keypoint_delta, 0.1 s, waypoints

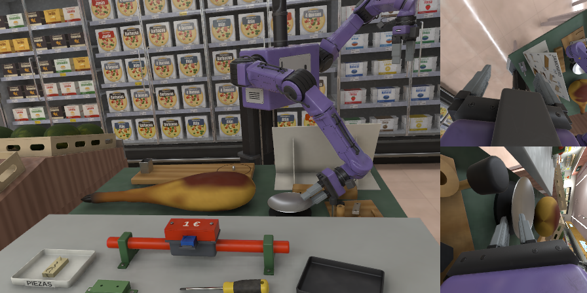R 248 545 1079, -87 47 -15, -47 -88 -8, 24. L 686 130 1362, 0 100 0, -79 0 -62, 94. Base. Camera 1383, -3 29 96, 100 9 0

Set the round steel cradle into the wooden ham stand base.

R500501500489477498511519502 B500500500
